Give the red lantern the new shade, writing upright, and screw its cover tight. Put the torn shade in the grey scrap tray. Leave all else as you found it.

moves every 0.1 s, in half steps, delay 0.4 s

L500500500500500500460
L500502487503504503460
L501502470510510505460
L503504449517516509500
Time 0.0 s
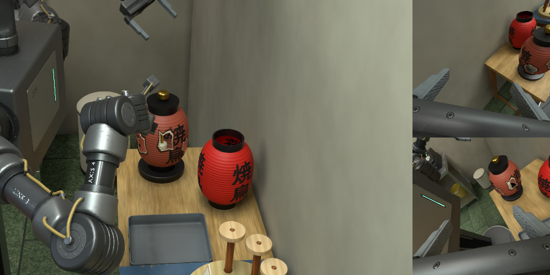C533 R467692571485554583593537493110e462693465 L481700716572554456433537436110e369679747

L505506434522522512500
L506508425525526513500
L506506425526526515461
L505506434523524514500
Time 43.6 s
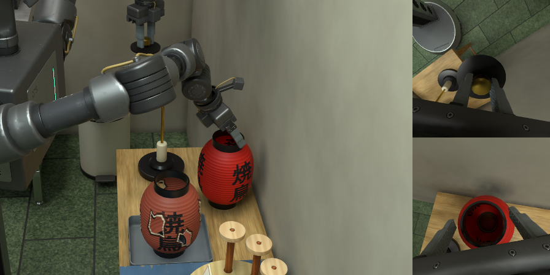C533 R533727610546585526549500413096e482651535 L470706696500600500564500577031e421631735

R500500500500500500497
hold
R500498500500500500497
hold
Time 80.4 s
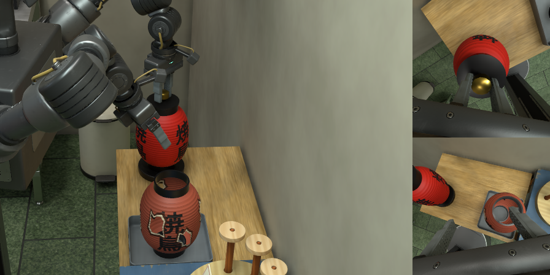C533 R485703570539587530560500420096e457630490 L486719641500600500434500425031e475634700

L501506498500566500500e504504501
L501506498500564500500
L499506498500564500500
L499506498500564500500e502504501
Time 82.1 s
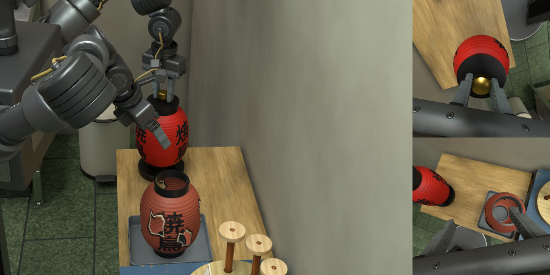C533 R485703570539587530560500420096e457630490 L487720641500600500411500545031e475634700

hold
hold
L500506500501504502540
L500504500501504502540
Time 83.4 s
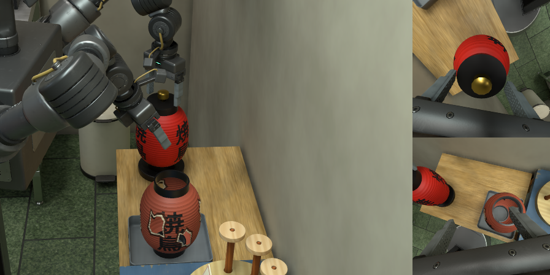C533 R485703570539587530560500420096e457630490 L487719641500600501421500562095e475634700

L454450512492502467500e421460535
L467474508495502476500e398438515
L487490504497500490500e413444497
L498496501499498498500
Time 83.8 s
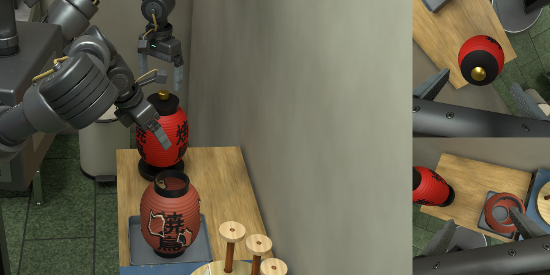C533 R485703570539587530560500420096e457630490 L483703642511599498422510561110e461624705

hold
hold
hold
L498500501
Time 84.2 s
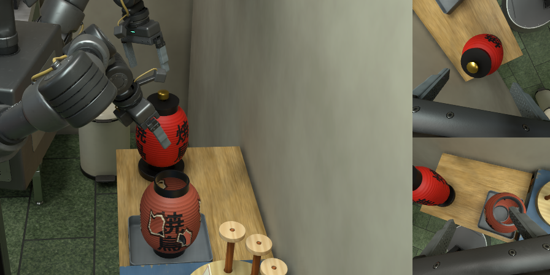C533 R485703570539587530560500420096e457630490 L477698643525597495424523561110e446615707

hold
hold
hold
hold
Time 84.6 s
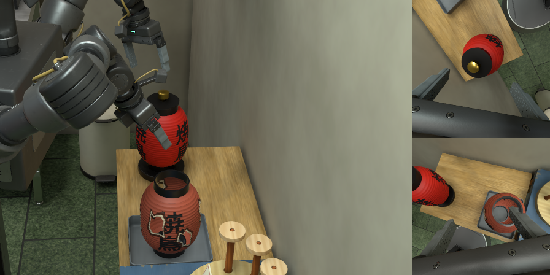C533 R485703570539587530560500420096e457630490 L477698643525597495424523561110e446615707

hold
hold
hold
hold
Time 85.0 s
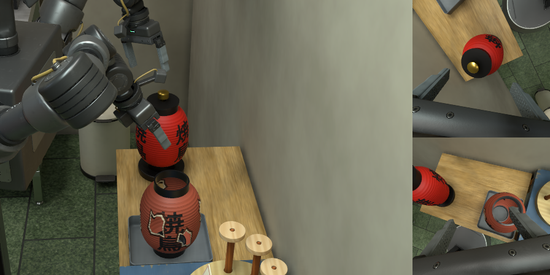C533 R485703570539587530560500420096e457630490 L477698643525597495424523561110e446615707

hold
hold
hold
hold
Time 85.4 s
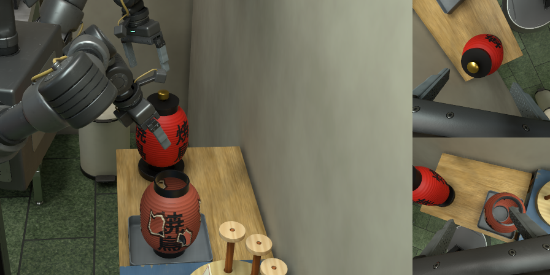C533 R485703570539587530560500420096e457630490 L477698643525597495424523561110e446615707

hold
hold
hold
hold
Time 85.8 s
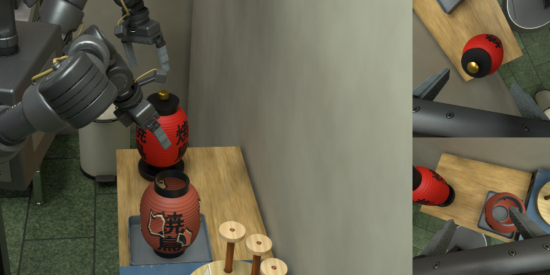C533 R485703570539587530560500420096e457630490 L477698643525597495424523561110e446615707

done
